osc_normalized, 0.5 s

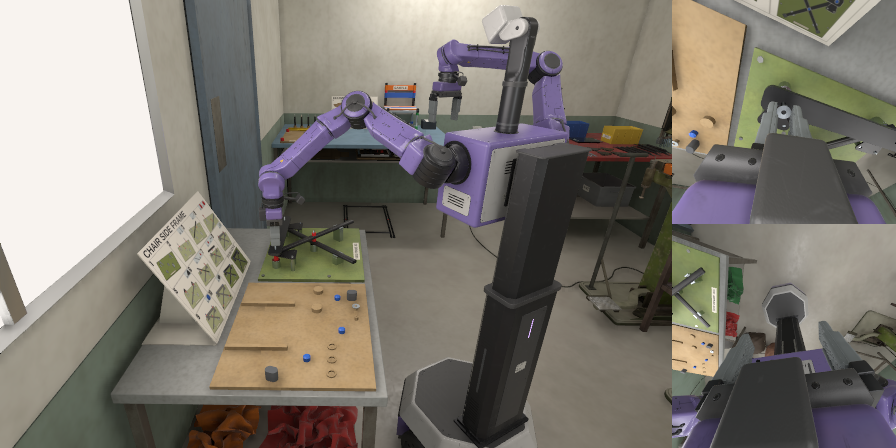R 357 -38 464, 0 0 -100, 0 -100 0, 94. L 373 615 114, 0 0 -100, 95 -31 0, 21. Base. Camera -743 992 702, 80 -43 -41, -47 -88 1

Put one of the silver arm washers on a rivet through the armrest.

[0.000, 0.000, 0.000, 0.000, 0.000, 0.000, -1.00, -0.001, 0.000, -0.066, 0.000, 0.000, 0.000, 0.76, 0.000, 0.000, 0.000]
